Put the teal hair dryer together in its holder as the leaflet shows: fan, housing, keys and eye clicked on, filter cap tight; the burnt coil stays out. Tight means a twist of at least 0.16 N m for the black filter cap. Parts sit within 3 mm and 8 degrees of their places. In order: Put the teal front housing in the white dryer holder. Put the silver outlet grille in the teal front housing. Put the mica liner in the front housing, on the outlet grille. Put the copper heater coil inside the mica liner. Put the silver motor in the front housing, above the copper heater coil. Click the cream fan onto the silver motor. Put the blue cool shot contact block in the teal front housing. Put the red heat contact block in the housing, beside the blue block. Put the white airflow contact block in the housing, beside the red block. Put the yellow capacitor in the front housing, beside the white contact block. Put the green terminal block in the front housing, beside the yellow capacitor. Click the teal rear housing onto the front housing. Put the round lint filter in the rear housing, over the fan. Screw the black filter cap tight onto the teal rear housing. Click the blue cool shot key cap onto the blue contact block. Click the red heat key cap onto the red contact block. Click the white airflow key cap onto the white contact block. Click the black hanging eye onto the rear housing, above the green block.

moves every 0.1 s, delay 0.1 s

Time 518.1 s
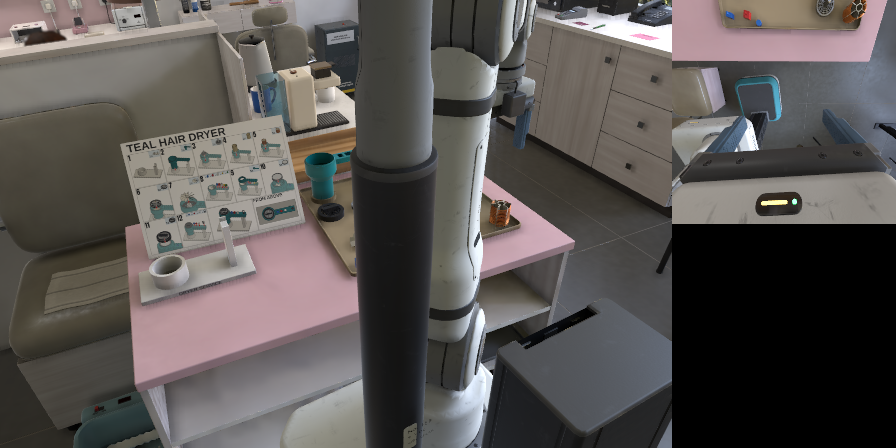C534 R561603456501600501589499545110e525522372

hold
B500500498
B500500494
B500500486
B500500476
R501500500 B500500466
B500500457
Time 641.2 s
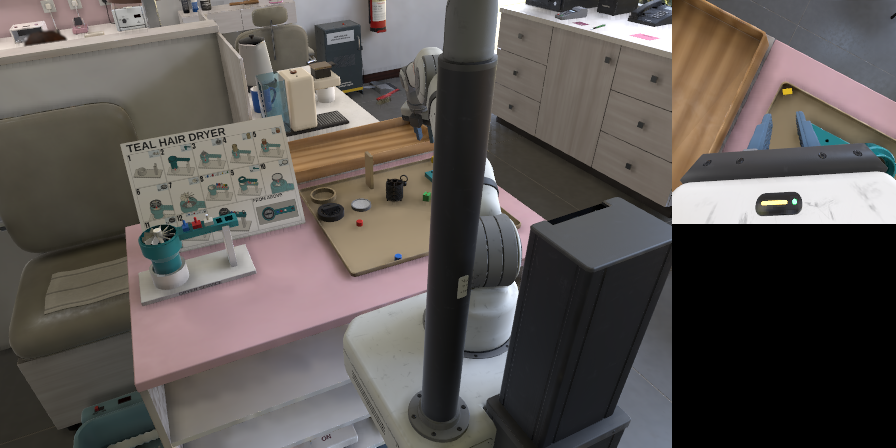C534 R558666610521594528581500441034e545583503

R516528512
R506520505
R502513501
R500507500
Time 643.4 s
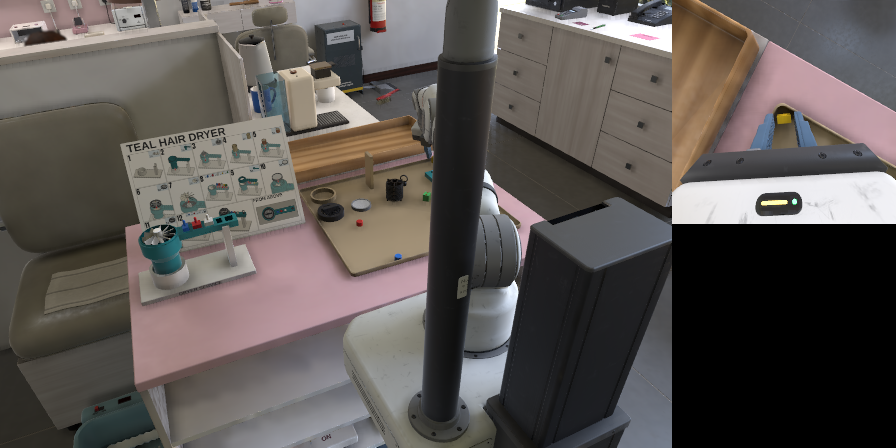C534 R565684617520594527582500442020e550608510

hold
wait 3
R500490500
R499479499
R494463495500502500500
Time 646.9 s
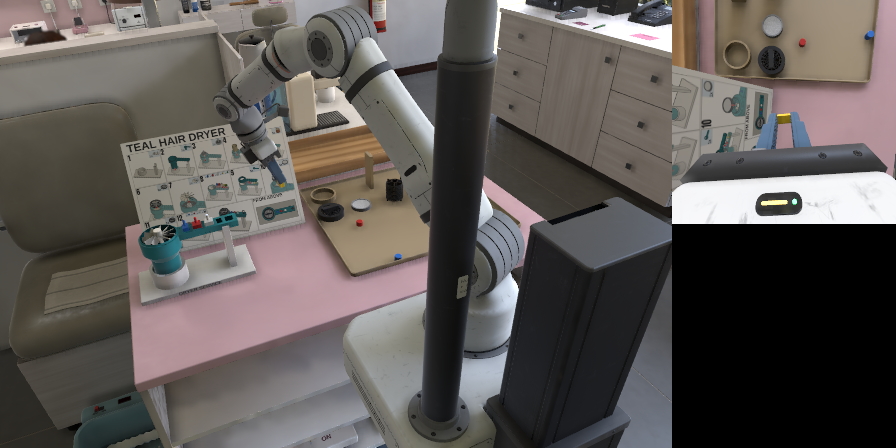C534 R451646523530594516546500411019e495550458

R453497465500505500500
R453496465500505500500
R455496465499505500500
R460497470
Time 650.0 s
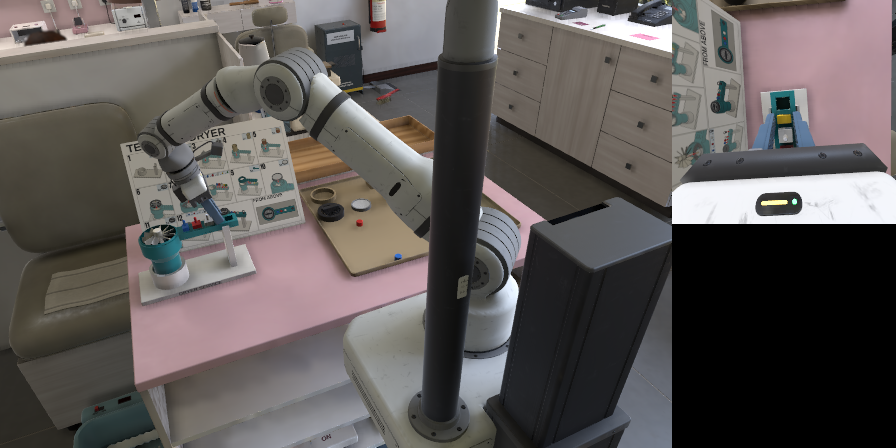C534 R418655496531594511537499407029e475563449

R500490499
R503482501
R516479506500503501500
R531481513499506502500
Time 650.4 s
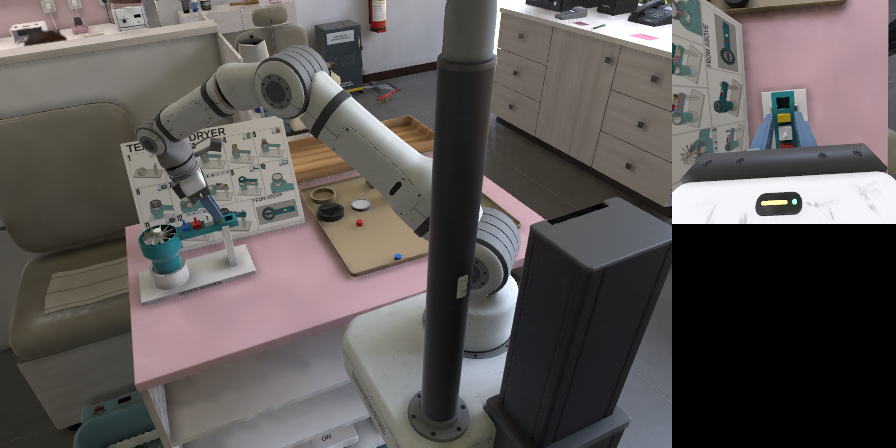C534 R418651496531595511537499407029e476561449

R543491518499509503500
R549503520499509504505
R550510521499509504500
R551510522499510503500
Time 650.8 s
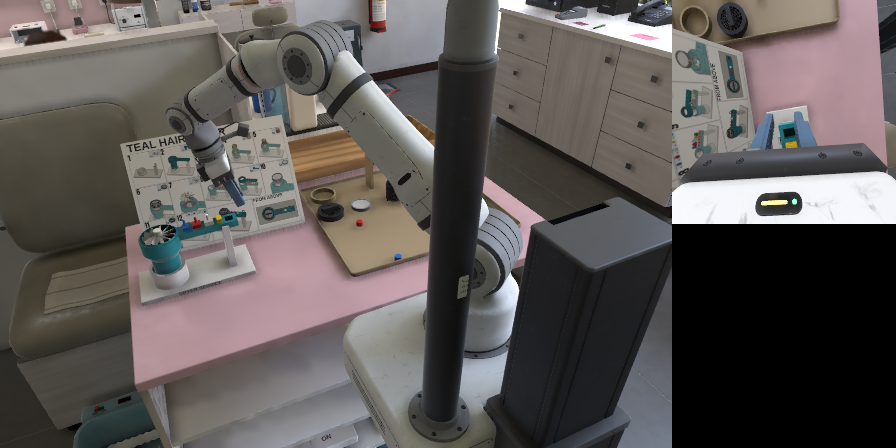C534 R434648504528596507527500404029e487553452

R551510522500510503500
R550510521500509503500
R550509521500509504500
R550510522500509504500
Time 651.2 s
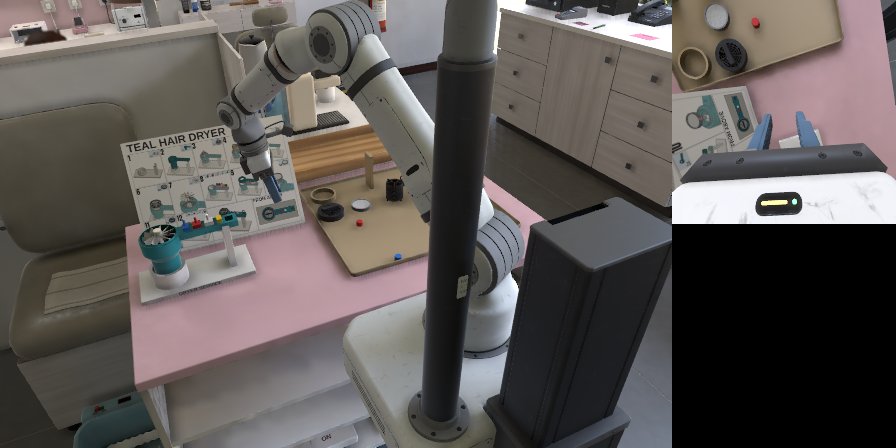C534 R457652515523597502512499401034e501547458

R551510522500509503500
R550510521500509503500
R550510521500510503500
R550510522501510503500
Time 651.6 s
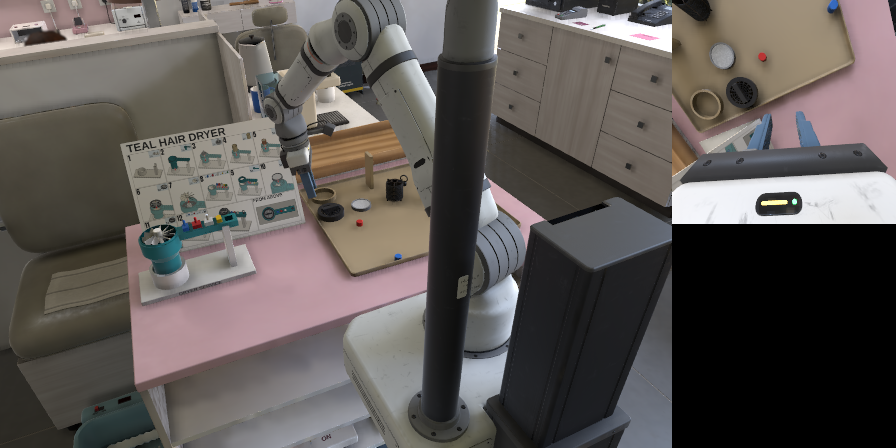C534 R475656523518598499500499400034e509545463

R551510522501509503500
R550510522501509503500
R550510522501509503500
R550510522501509503500
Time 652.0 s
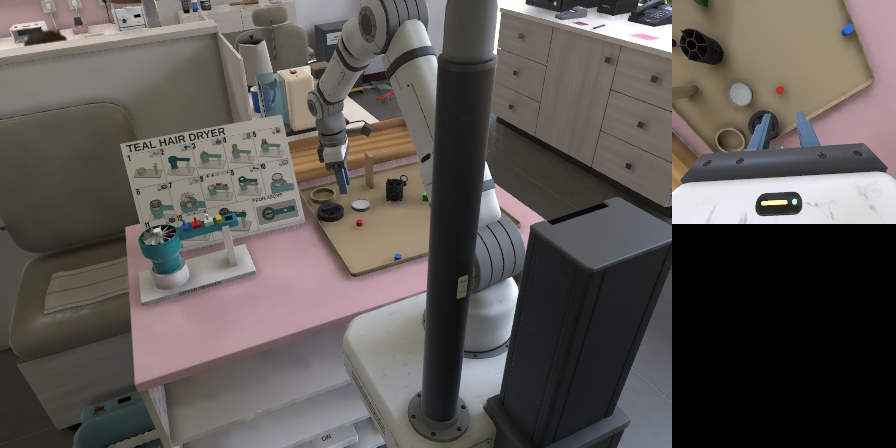C534 R495660533513599498487499401034e519545469

R550510522501509504500
R550510522501510504500
R551510523502510503500
R550510523502509502500
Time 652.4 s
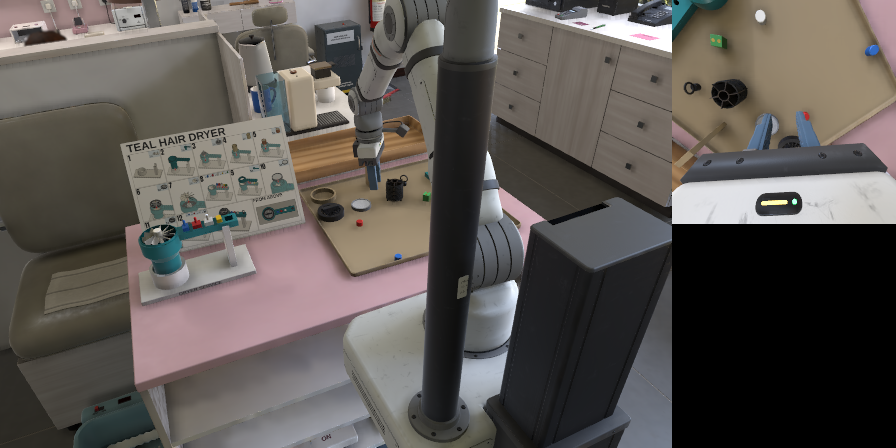C534 R518665545507600497472499404034e532549477

R550510523502509503500
R550511522502509503500
R548512521502509503500
R543513519501508502500
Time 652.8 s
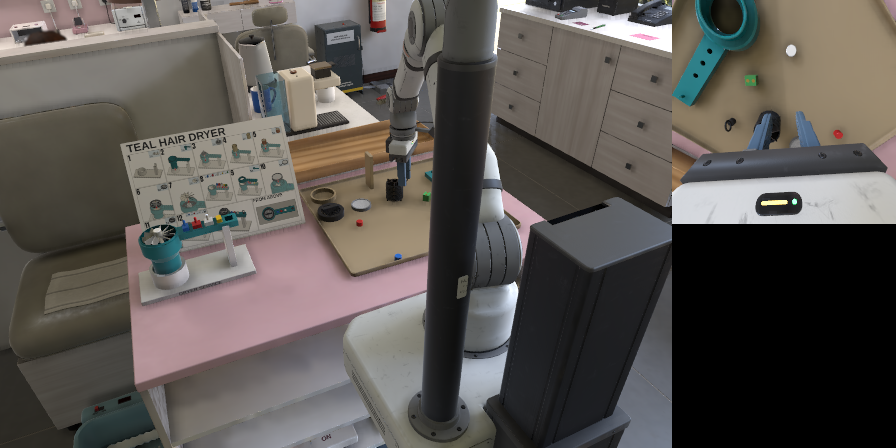C534 R536669554503600499461500408034e541552482

R532515514501506501500
R520517509501503501500
R509513504
R503509502
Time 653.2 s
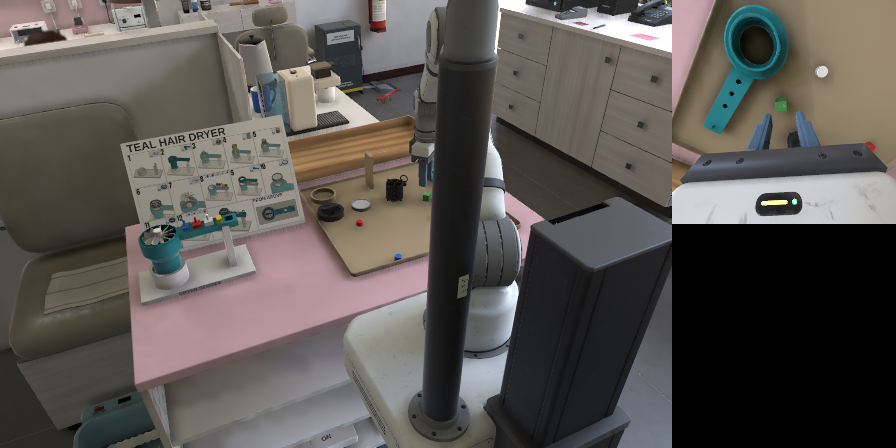C534 R550675560500600500453499412034e548558488

R501504501
hold
hold
hold
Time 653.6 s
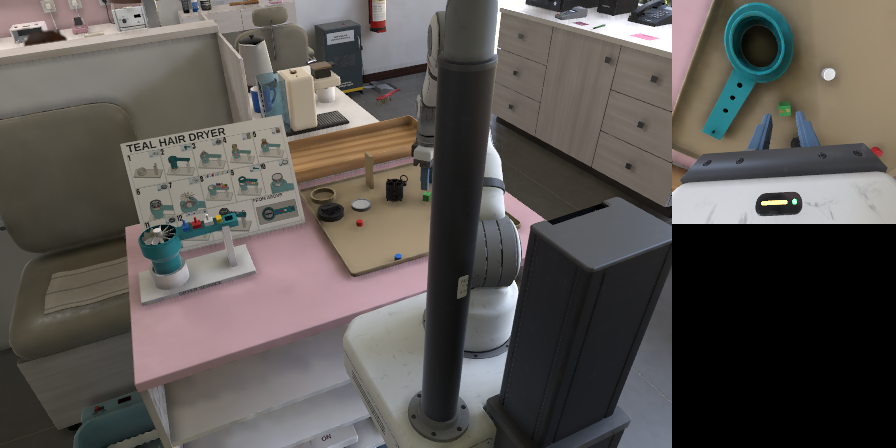C534 R551678561500600500453500412034e549560490

hold
R500505499
R500510499
R500516499
R500516499
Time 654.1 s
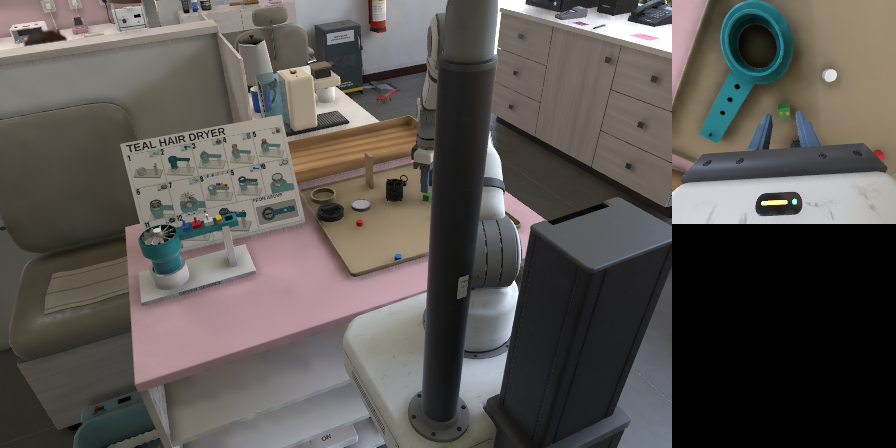C534 R551681561500600500453500412034e549562491

R500513499
R500508499
hold
R500501500
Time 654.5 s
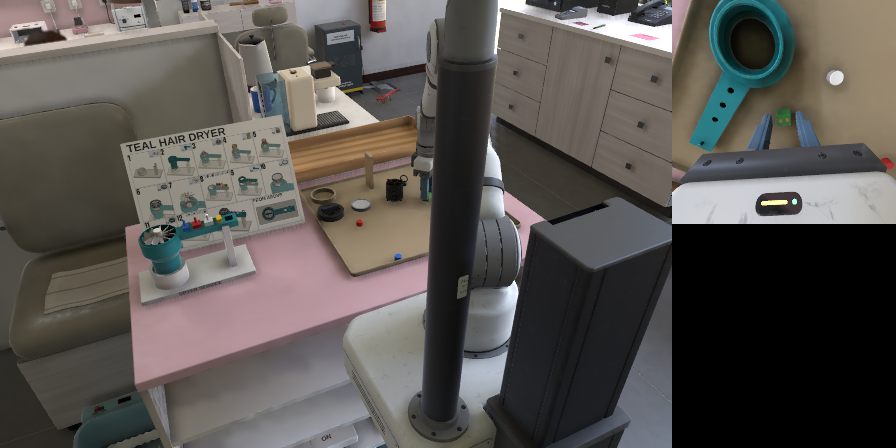C534 R551685561500600500453500412034e549564492

R500500500500500500466
hold
hold
hold
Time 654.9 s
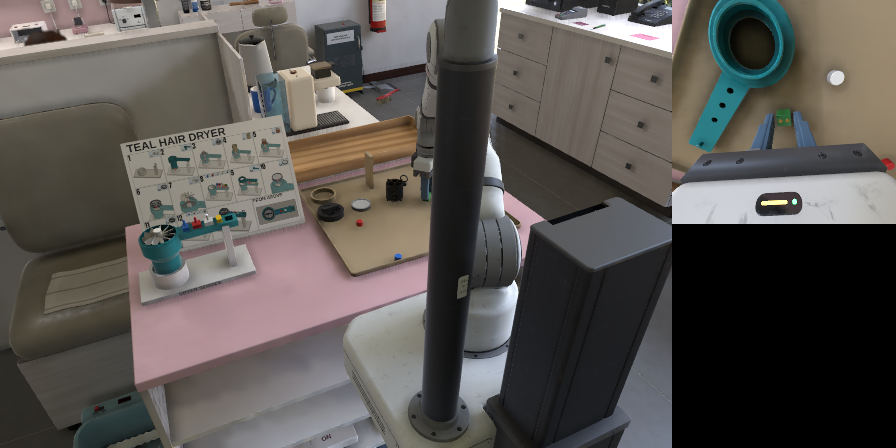C534 R551686561500600500453500412020e549564492

hold
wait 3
R500491500
R498480499500498500500
R489467495500495500500
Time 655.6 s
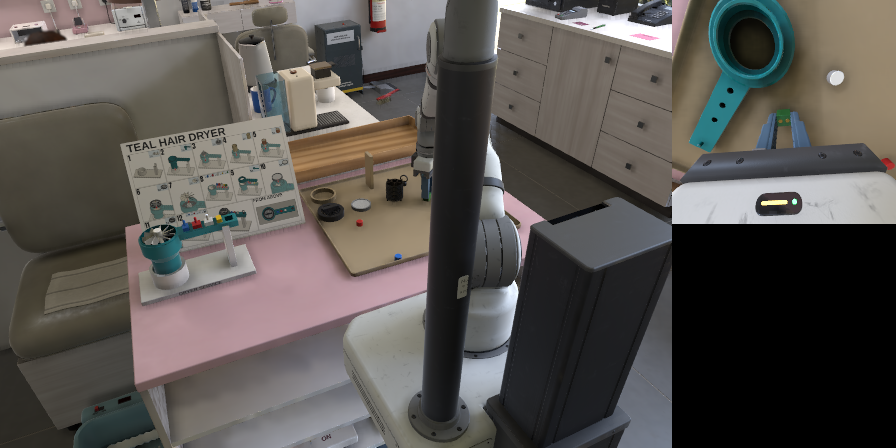C534 R551685561500600500453500412019e549563492

R478461489500492500500
R465462485500491500500
R457470481500491500500
R452479479500490500500
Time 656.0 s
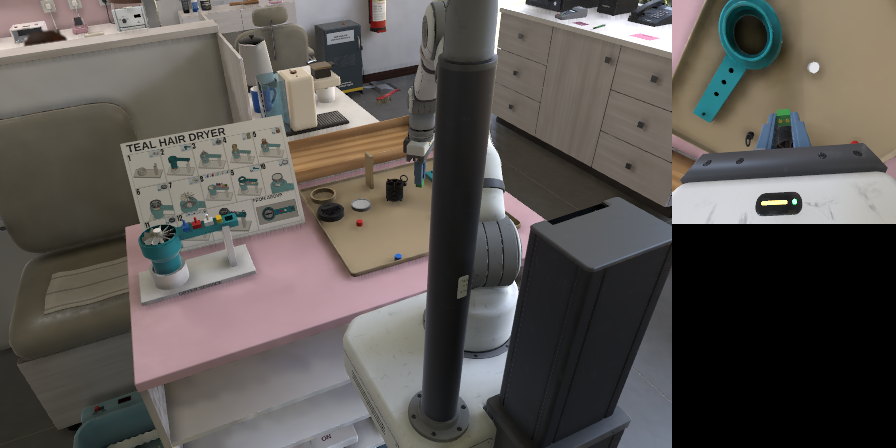C534 R542670557500600500462500408019e545554484

R450484478499490500500
R449487477499491500500
R449489477500491500500
R449490477500490501500
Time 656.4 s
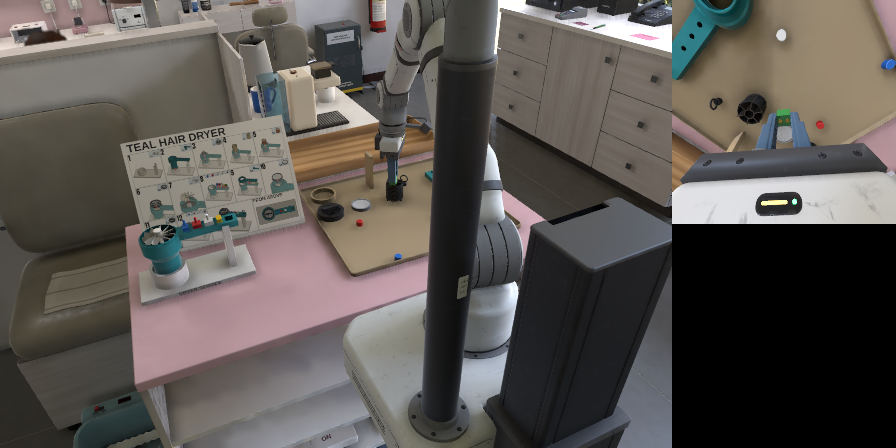C534 R522663547501600500475500403019e535546475

R449491478500490501500
R449491478499490500500
R448490477500491500500
R448490477500491501500
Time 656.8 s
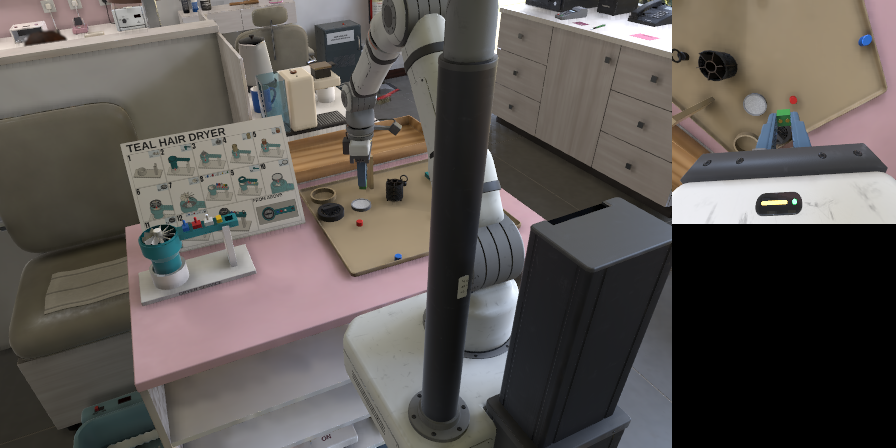C534 R502659537501600500489500401019e526543468

R449491477500490501500
R449491478499490500500
R448491477499491500500
R448490477500491500500
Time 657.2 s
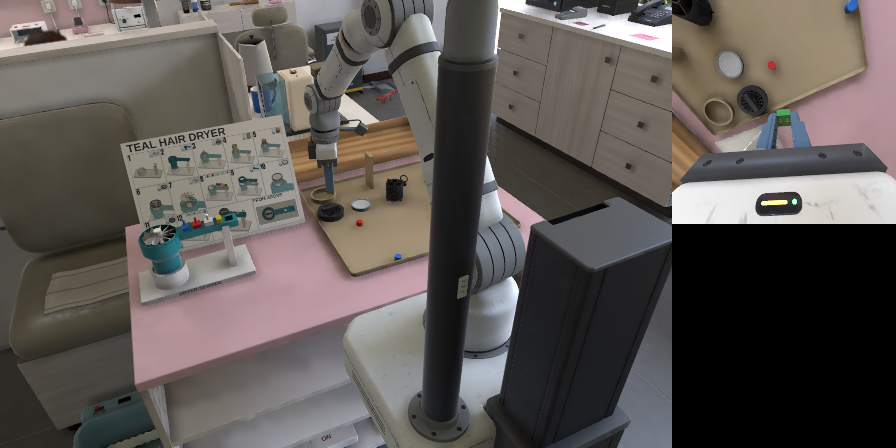C534 R478655525501600500504500400019e515541460

R449490477500490501500
R449491478500490501500
R449491478499490501500
R448491477500491500500
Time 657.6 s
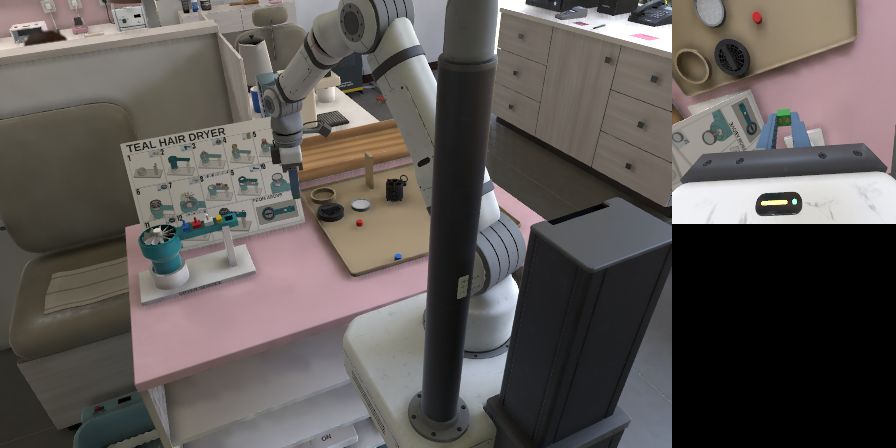C534 R460651516500600500516500401019e509541456

R448490477500491500500
R448491477500490500500
R450491478499490501500
R457493481499493501500
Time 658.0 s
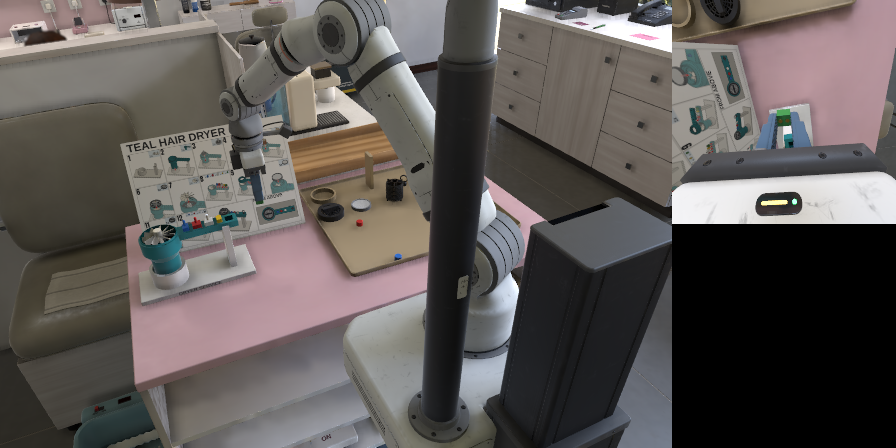C534 R438647506501600500529500404019e499544452

R465496485500495500500
R478500491
R489505495
R497507498
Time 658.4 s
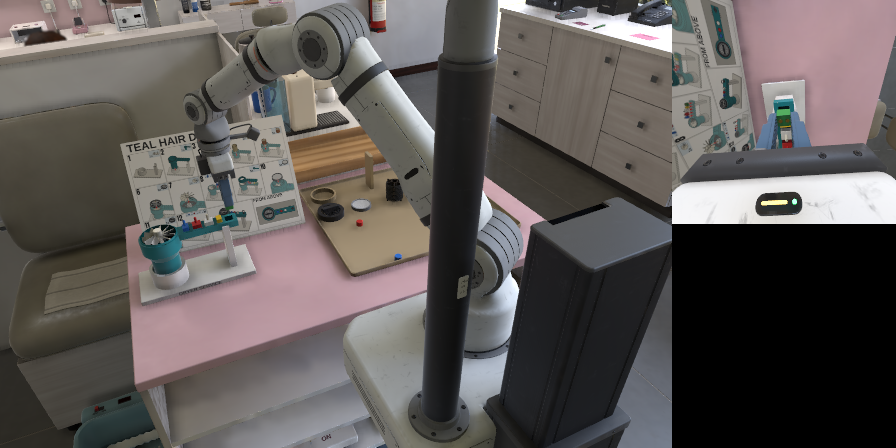C534 R424646499501600500537500407019e492548450

R500507499500500501500
R500505500
hold
R500500500
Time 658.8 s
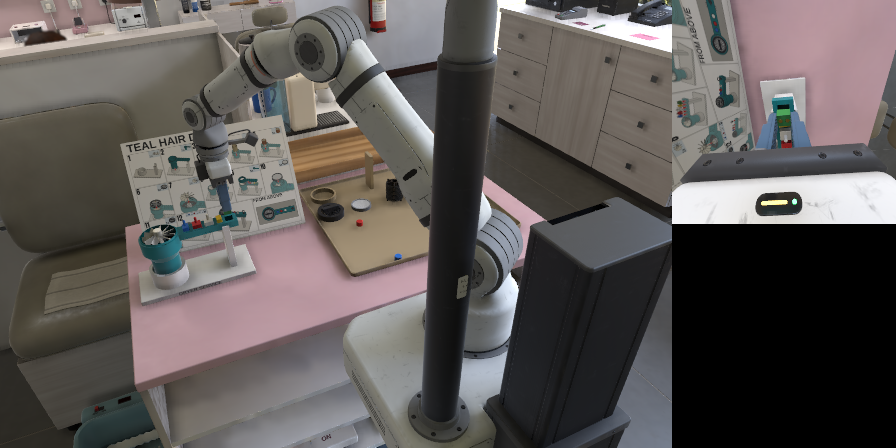C534 R423648498500600500537500407019e491549450

hold
hold
R500503500
R500507501
R500510501
